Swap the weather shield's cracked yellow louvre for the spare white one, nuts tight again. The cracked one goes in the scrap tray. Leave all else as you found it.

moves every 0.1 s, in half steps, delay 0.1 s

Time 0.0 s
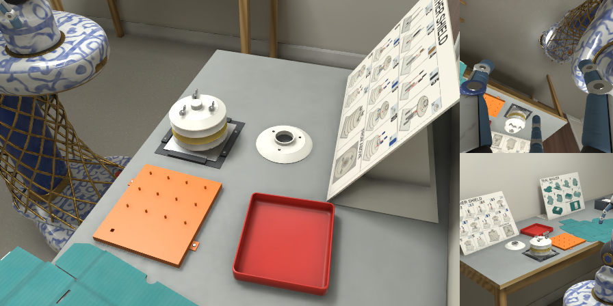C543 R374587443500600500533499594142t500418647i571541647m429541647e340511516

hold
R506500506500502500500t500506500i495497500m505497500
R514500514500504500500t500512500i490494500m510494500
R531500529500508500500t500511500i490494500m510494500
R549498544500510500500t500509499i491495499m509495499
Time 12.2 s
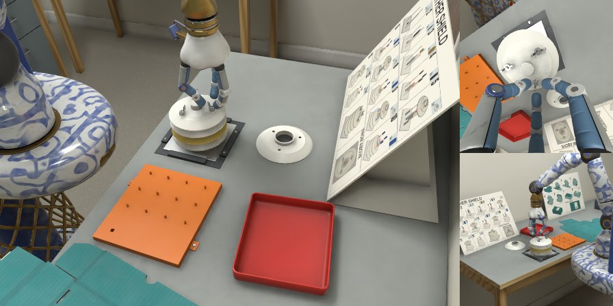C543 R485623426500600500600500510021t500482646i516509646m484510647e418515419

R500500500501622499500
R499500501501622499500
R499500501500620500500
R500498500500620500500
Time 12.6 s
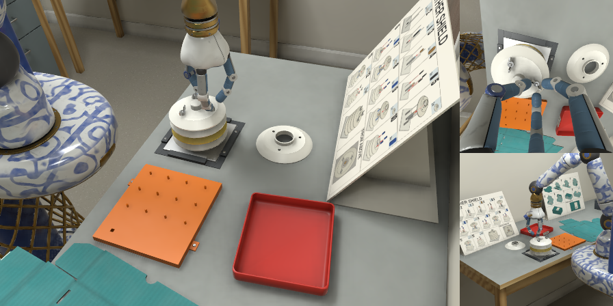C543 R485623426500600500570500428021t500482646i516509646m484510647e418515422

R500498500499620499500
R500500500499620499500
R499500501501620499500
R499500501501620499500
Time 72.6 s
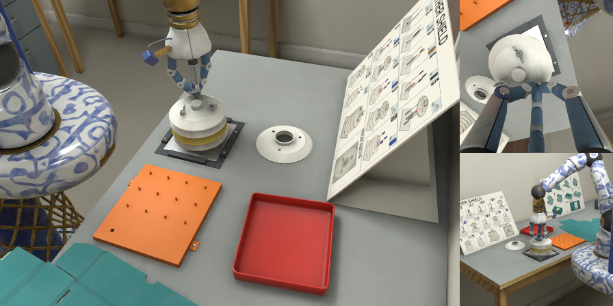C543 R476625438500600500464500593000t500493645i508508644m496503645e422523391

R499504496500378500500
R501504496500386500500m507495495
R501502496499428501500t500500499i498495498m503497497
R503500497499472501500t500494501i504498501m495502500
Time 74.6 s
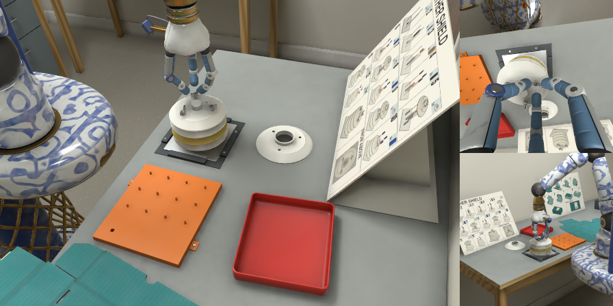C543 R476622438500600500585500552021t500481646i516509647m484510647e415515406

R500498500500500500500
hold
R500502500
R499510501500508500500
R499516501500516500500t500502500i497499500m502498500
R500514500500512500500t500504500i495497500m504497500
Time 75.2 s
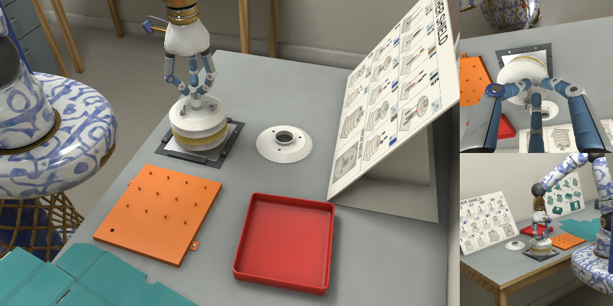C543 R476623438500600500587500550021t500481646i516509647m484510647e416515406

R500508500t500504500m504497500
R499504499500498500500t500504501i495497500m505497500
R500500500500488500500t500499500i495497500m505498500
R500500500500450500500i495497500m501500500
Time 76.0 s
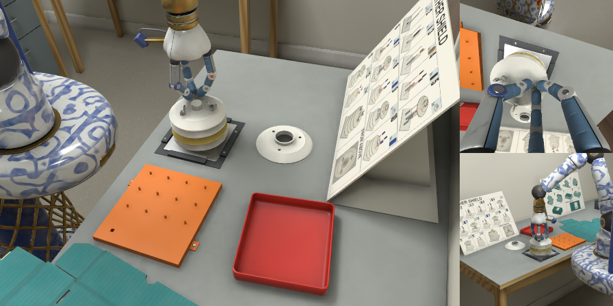C543 R476625438500600500551500586010t500484647i508504647m488506647e418518401

R501500499499386501500t500509496i488494493m512493493
R501502499500384500500t500504499i492497496m506496497e522534445
R503502497500392500500t500502499
R503502497500432500500t500500499i496501497m501498498
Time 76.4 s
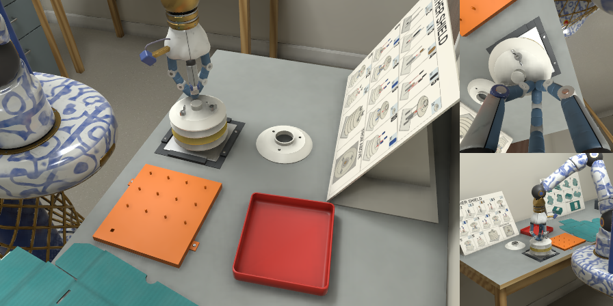C543 R476625437500600500469500595003t500488645i508502646m493505645e422524390

R503500500t500496500i503504499m496501500
Rt500494501i507506500m491503501
R501496501t500494502i508506501m491504502
R500492500t500496501i507505501
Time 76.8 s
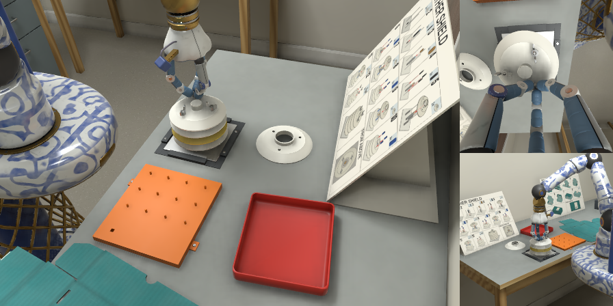C543 R476625437500600500442500581010t500485646i511505646m490506645e423527386

R500488500i503502501
R500488500
R499492501t500501500
Rt500501500i499500500
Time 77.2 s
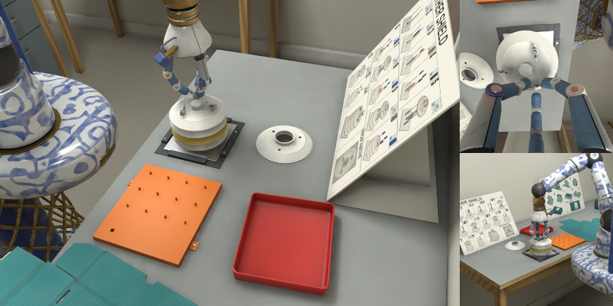C543 R476623437500600500442500581022t500481647i517509647m484509647e422526386

hold
hold
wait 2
R500494500500544500500
R499490499500590500500
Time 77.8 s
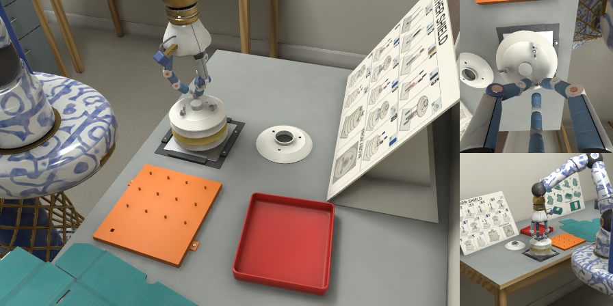C543 R476622437500600500445500583021t500482647i516509647m484509647e422526386

R499492499500610500500
R499498496500612500500e479472547
R499500493501612499500
R496498490501610499500
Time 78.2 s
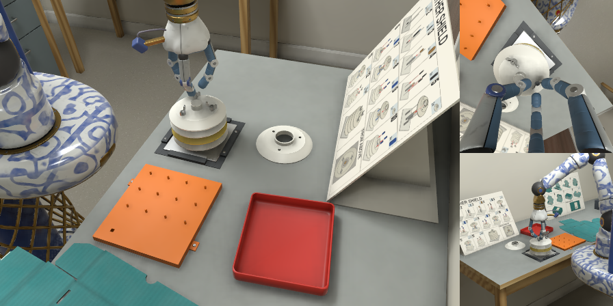C543 R476621437500600500522500597021t500482647i516509647m484509647e417519396

R494498486500610500500
R494500483500612500500
R493500482500612500500
R492498480501610499500e481488524
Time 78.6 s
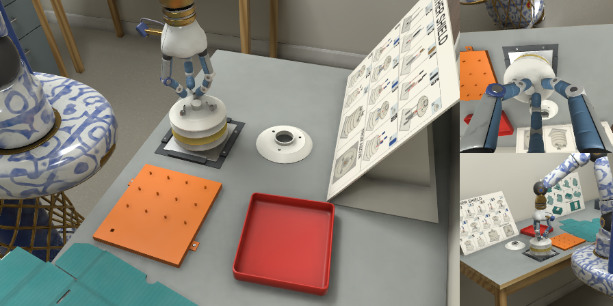C543 R475621434500600500587500550021t500482647i516509647m484509647e413514406

R493498479501610499500e483490520
R493500479500612500500e484492521
R492500480500610500500e487494521
R492500480500610500500e486494517
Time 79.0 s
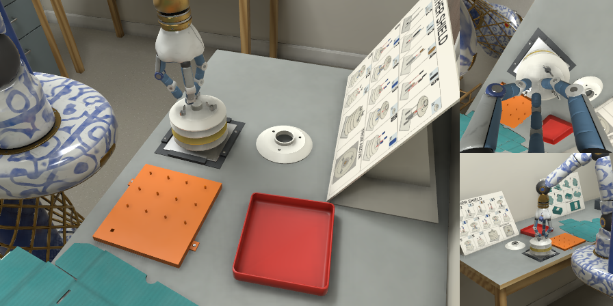C543 R473621429500600500595500470021t500482647i516509647m484509647e409512411

R492498480500610500500e487494515
R493498482500610500500e489496514
R494500486500612500500e491496511
R494500489499612499500e493496510
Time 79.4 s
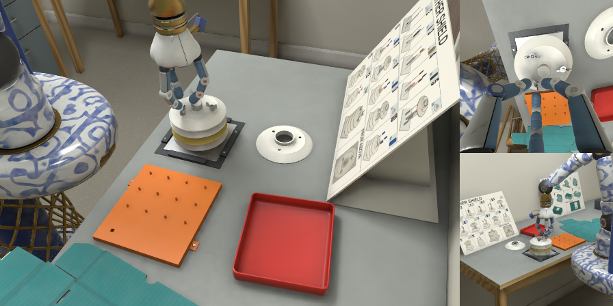C543 R472621425500600500543500410021t500482647i516509647m484509647e406511414

R496500493499610499500
R497502494501610499500
R500508497501612499500
R501512499500606500500
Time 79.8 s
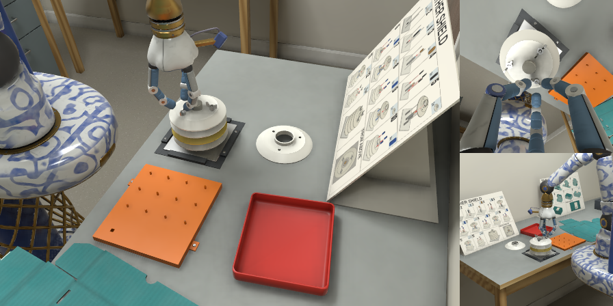C543 R471622424500600500463500407021t500482647i516509647m484509647e406511416

R500508500500572500500
R500502500500534500500
hold
R500500500500502500500
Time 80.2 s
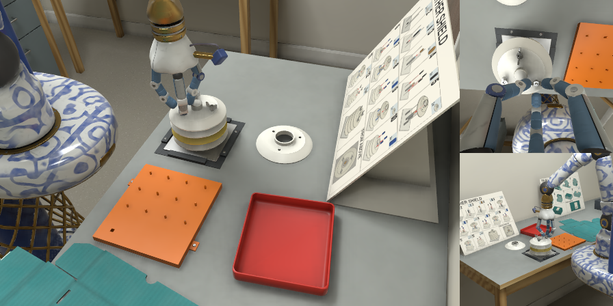C543 R471623424500600500426500433021t500482647i516509647m484509647e407511417

hold
hold
R501510501500488500500
R503518500500478500500t500503500i497498500m503499500
R501516499500482500500t500505500i495497500m505497500
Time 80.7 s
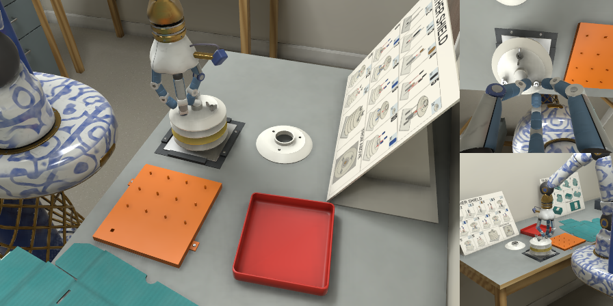C543 R471624424500600500428500431021t500482646i516509647m484509647e407511416

R501508499t500498501i495497500
R500504500i495497500m505497500
R500502500500490500500i495497500m505497500
R499502501500448500500i495497500m503498500
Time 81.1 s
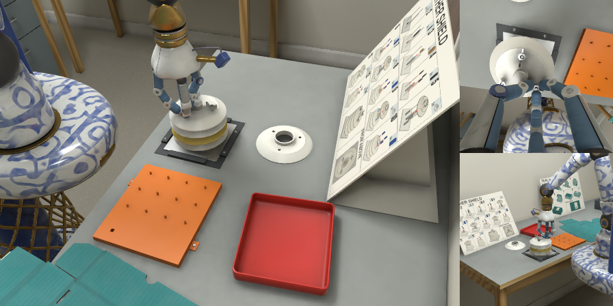C543 R471626423500600500434500425010t500487645i511506647m488507647e409512415

R500502503499404501500i494497499m500500499
R500502503499382501500t500500501i496498497m505497497
R499502501500378500500t500505498i493496495m509495495e502502482
R496502501500378500500m510495495
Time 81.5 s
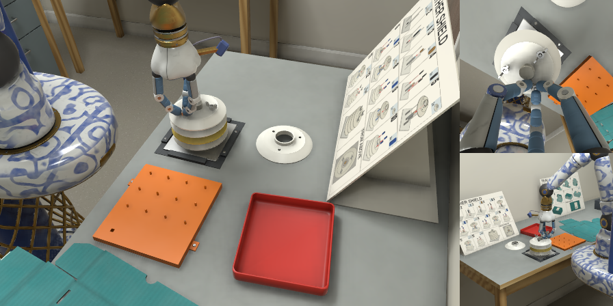C543 R472626424500600500486500401009t500484646i507504647m489506647e409512414

R497502500499378501500
R497502500499376501500t500505498i494498497
R497502500500376500500t500505498i493498497m508495496e500506475
R496502499501378501500t500506497i492498496m509495495
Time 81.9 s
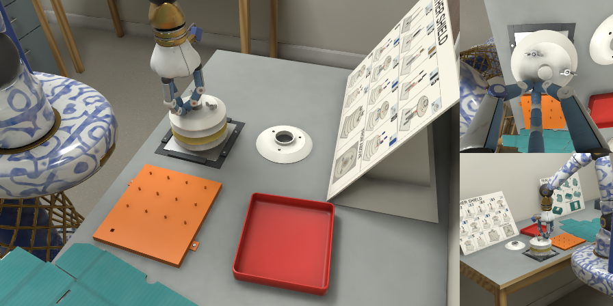C543 R471626424500600499569499427004t500485646i505501645m492504646e409512411

R497502497500378503500t500507497i491497495m511494494
R499504499499378501500
R497504497499378501500t500506497e504512462
R499504496499376501500
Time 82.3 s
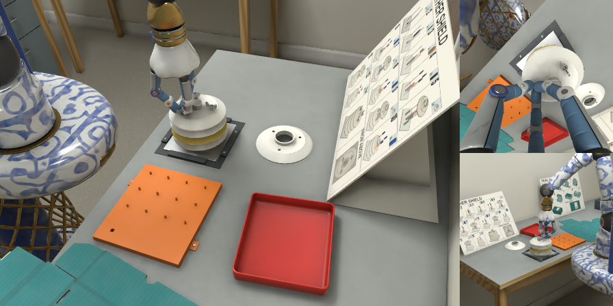C543 R471626424500600500600500508002t500487645i505500645m492504646e409513405

R499504496499376501500
R500504494499378501500e512522441
R500504494500378503500
R503504494500378503500
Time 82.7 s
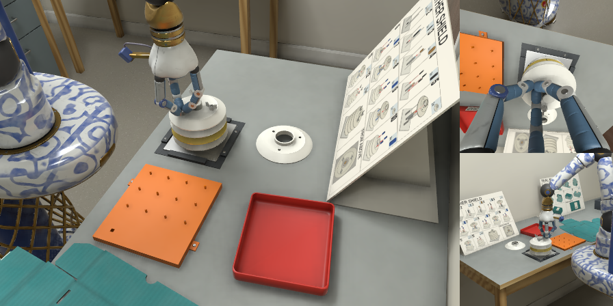C543 R470626424501600500555500583002t500487645i506500645m492504646e410516395

R503504494499378501500
R503504497497376500500
R504504496499378499500e519550434
R506504497500378500500
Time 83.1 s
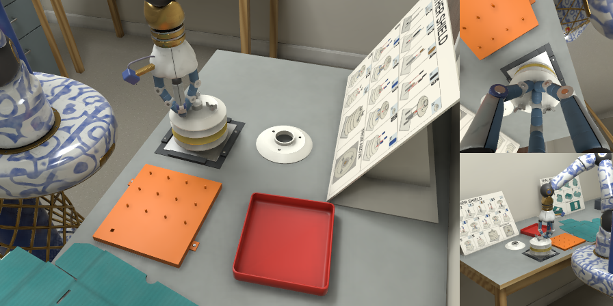C543 R470626424500600500469500595002t500487645i506501645m493505646e412524382

R506504497499378501500
R506504500497378500500
R506504500499384499500i491497495m510493494
R506504500499426499500t500502499i495500497m505496496
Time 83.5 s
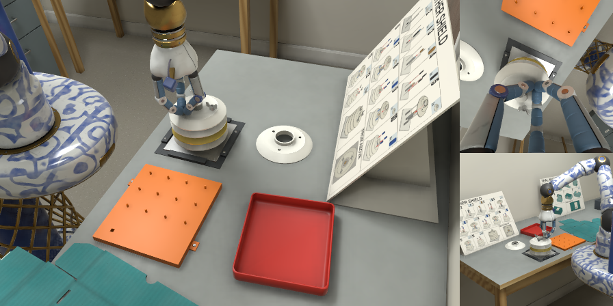C543 R471625423499600500407500536002t500488645i506501645m493505646e417535370

R504502501499472499500t500498500i504504500m497500499
R501494501t500494502i510507502m492503501
R500486500500508500500t500494502i511508502m491503501
R500486500500550500500t500495502e489480514
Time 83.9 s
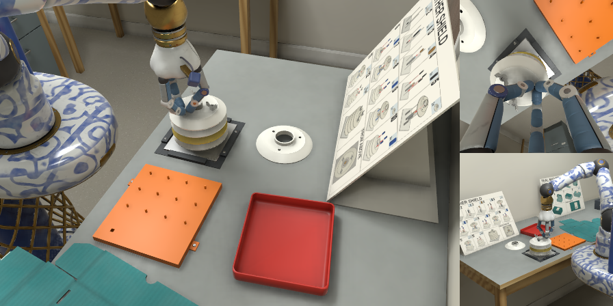C543 R471625423500600500400500503008t500485645i509504645m490506645e418539367

R500492500501594499500t500498500i503503500m497502500
R500496500501616499500i501501500
R499498501500620500500
R500498500500620500500t500501500
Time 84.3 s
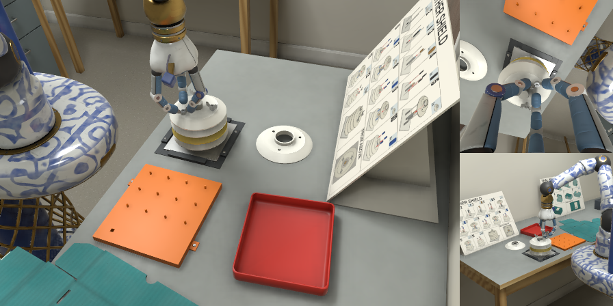C543 R471623423500600500418500557022t500481647i516510646m484509646e414531373

R500498500501620499500
R500498500501620499500
R500500500501620499500
R500500500500620500500e488470559
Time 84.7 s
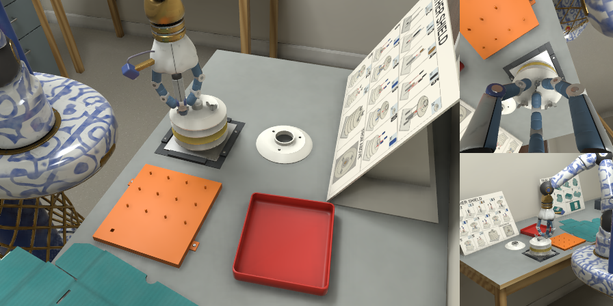C543 R471623424500600500493500600022t500482647i516510646m484509646e410521387

R499498501500620500500
R500498500501620499500
R500500500501620499500
R500500500501620499500
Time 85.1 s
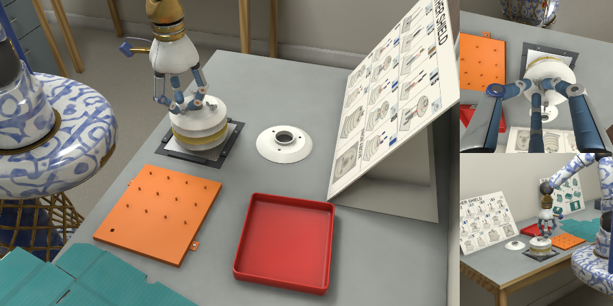C543 R471623424500600500574500568021t500482647i516510646m484509646e408515400

R500498500501620499500e496490533
R499498501501620499500
R499500499500620500500
R500500500500618500500
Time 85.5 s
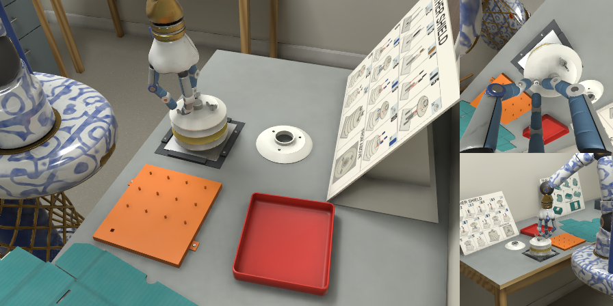C543 R471623424500600500599500485021t500482647i516510646m484509646e407512408

R500500500501620499500
R500500500501620499500
R499500501501620499500
R499500501500620500500
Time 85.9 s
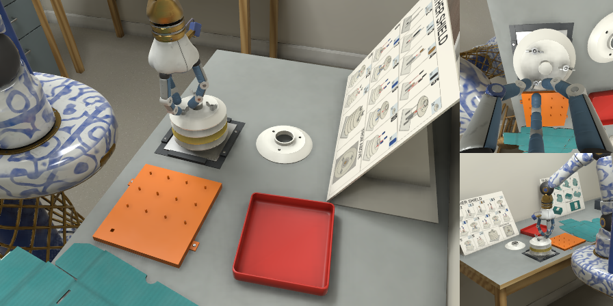C543 R471623424500600500550500414021t500482647i516510646m484509646e407511413

R499498501500620500500
R500498500500620500500
R500500500499614499500
R500500500499576499500
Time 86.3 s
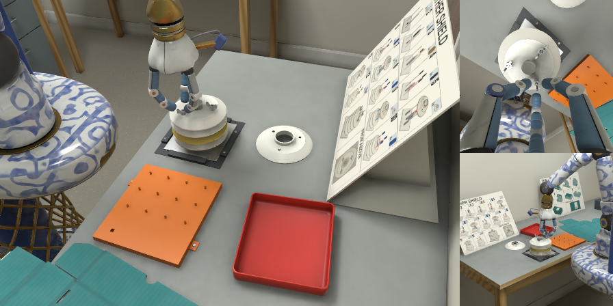C543 R471623424500600500465500406021t500482647i516510646m484509646e407511416

R500500500500536500500
hold
R500500500500502500500
hold
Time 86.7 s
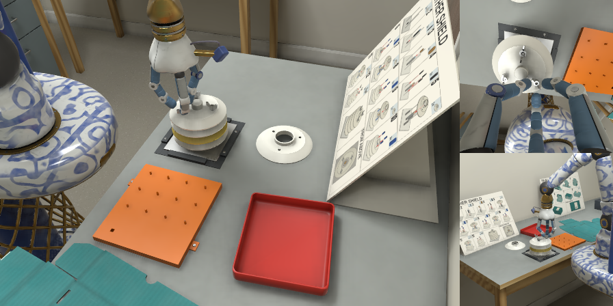C543 R471623424500600500433500426021t500482647i516510646m484509646e407511417

hold
R500508500500484500500e506502489
R500518500500472500500t500503500i498499500m502499500
R500516500500478500500t500505500i496498500m503498500
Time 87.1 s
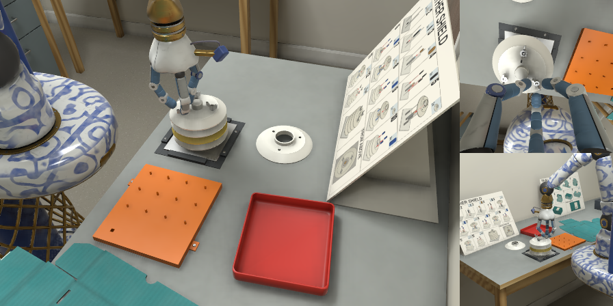C543 R471624424500600500436500423021t500482647i516510646m484509646e407511416

R501508501500490500500t500504500m503498500
Rt500505500i496498500m504498500
R500500500500490500500t500505500i496498500m504498500
R499500499500448500500t500499500i496497500m500501500
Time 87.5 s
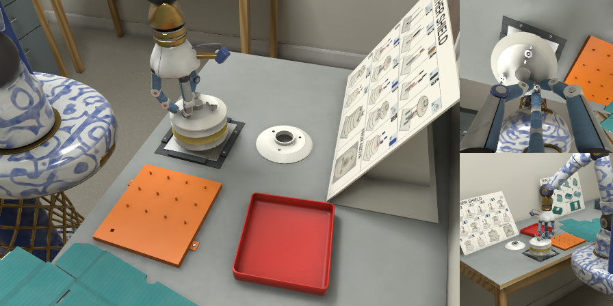C543 R471626424500600500445500417013t500487647i513508646m486508646e409512414

R499500499500404500500i496497500m499501500
R500500497500384500500t500503499i497498498m505499498
R500500497500380500500t500508497i494496495m510497496e500502480
R499500499499378501500i494496496
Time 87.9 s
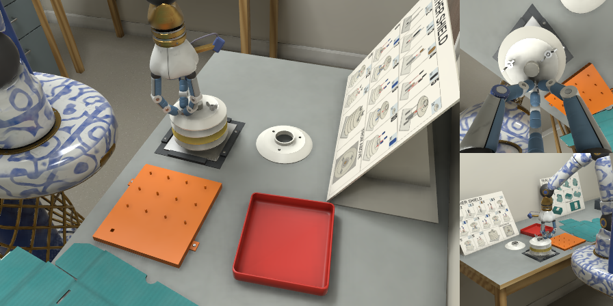C543 R471626424500600500500500400011t500488646i510506647m485506647e408512413

R500500497499378501500
R501502499499378501500i496498498
R503502497500378503500e504508467
R503502497500380503500
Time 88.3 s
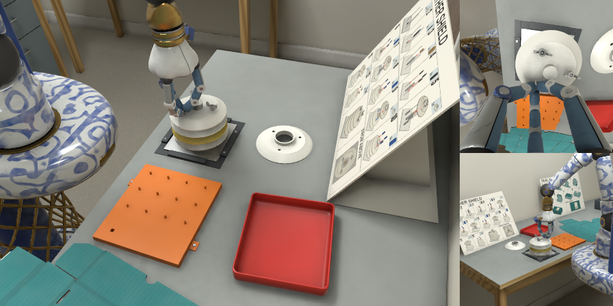C543 R471626424500600499578499438004t500492645i508505645m488503645e408512409

R503502497500380500500e506512460
R503502500500378500500
R503502500499378501500t500504499i494497498m508500497
R503502500499378501500t500504498i493496497m509499496e513522445
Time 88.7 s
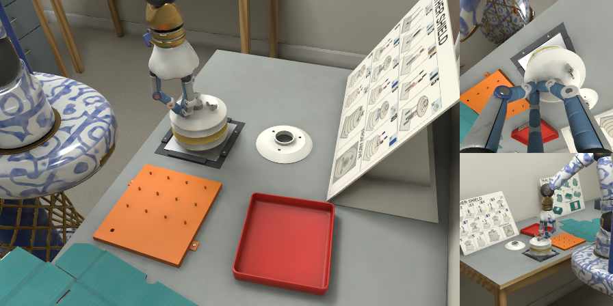C543 R471626423501600500597499522003t500493645i508505645m489503645e409514401

R501502501499380501500t500505497i492496496m510498495
R503502500499380501500t500505497i492495495m511498495
R501502501499378501500e517538435
R501502501499378501500
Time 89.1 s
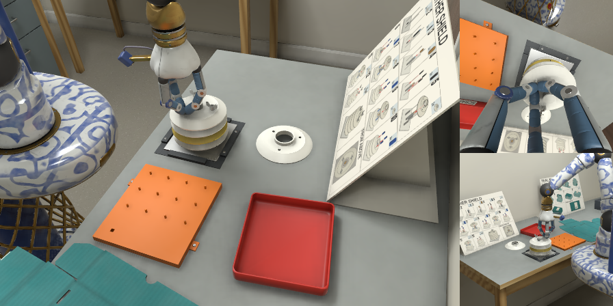C543 R471626423500600500543500590001t500494644i508505645m490502645e411519390

R501504501500378500500
R500504503500378500500
R500502503499378501500e522554442
R501502501497378500500
